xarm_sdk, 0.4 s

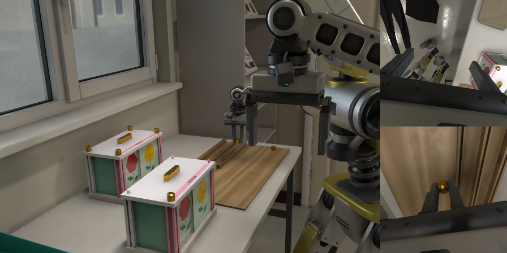R 113 -611 106, 0 -1 -100, 85 -52 1, 20. L 380 301 413, 0 0 -100, 71 -71 0, 110. Base. Camera 686 859 626, -23 -93 -28, -97 25 -4
right.set_servo_cartesian([112.6, -610.9, 106.4, 179.6, 0.4, 58.4])
right.set_gripper_position(154)
left.set_servo_cartesian([379.5, 300.6, 413.0, -179.8, 0.1, 45.1])
left.set_gripper_position(850)
base.move(0.0, 0.0, 0.0)

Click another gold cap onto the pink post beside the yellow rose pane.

right.set_servo_cartesian([185.1, -542.7, 131.6, 179.6, 0.2, 56.9])
right.set_gripper_position(0)
left.set_servo_cartesian([379.5, 300.6, 413.2, -179.8, 0.1, 45.1])
